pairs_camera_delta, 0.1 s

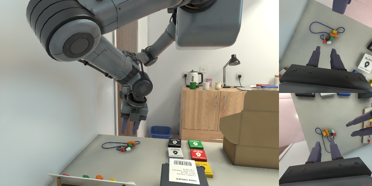R -43 100 850, 4 98 -21, -16 -21 -97, 30. L -42 145 725, -22 85 48, 97 15 19, 34. Base. Camera 380, 0 -98 -18

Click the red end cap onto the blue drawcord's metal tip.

done
